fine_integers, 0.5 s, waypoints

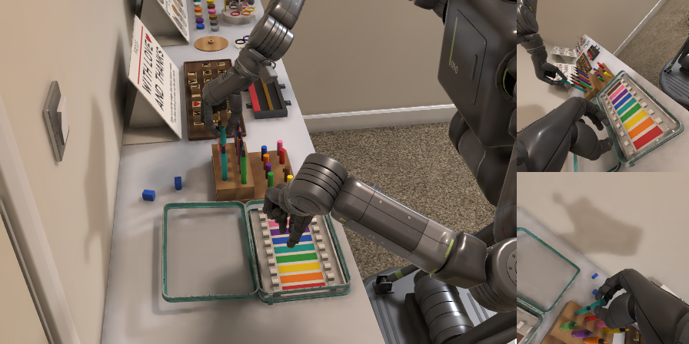R 573 -19 181, 0 0 -100, 100 5 0, 7, tips 16 36 124, 24 59 125, 6 56 125, -10 43 58, -22 41 52. L 463 264 133, 17 1 -98, -4 100 0, 20, tips 15 -29 125, 24 -64 125, 6 -64 125, -10 -41 66, -21 -39 60. Base. Camera 574 1014 851, -6 -79 -61, -100 8 -1
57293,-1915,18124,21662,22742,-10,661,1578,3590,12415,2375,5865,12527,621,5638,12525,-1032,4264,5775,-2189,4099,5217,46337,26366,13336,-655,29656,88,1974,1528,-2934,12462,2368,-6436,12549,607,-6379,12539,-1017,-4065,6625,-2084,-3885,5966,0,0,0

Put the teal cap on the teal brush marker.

57225,-1929,15662,21664,22739,17,1479,1572,3188,12436,2387,6374,12539,622,6149,12544,-1051,4240,5796,-2139,4098,5252,46326,26341,13359,-654,29654,88,1930,1534,-2936,12466,2377,-6417,12513,607,-6310,12495,-1031,-4035,6581,-2114,-3879,5949,-17,17,0
